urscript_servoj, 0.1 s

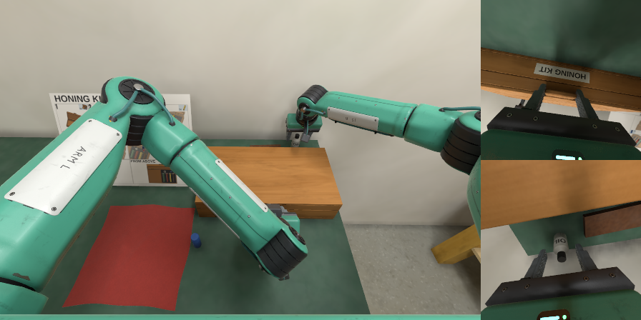R joints 82 31 -99 72 -105 64 -133, 758 -216 852, 27 0 -96, 1 100 0, 59. L joints 89 -5 -120 119 -144 97 -46, 435 -79 882, 74 -2 -67, 2 100 -1, 60. Torso joints 647. Base. Head 0 48. Camera 135 -2 1435, 66 0 -75, 0 -100 0
servoj([1.4291, 0.5380, -1.7356, 1.2578, -1.8264, 1.1124, -2.3174]) # right
rq_move(119) # right
servoj([1.5456, -0.0867, -2.1017, 2.0786, -2.5165, 1.6931, -0.8049]) # left
rq_move(116) # left
set_torso([0.647])
set_base([0.000, 0.000, 0.0000])
set_head([0.0002, 0.8459])

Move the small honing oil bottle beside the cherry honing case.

servoj([1.4165, 0.5335, -1.7394, 1.2486, -1.8344, 1.0968, -2.3167]) # right
servoj([1.5425, -0.0848, -2.1030, 2.0758, -2.5081, 1.6857, -0.8104]) # left
rq_move(128) # left
set_base([0.000, 0.000, 0.0002])
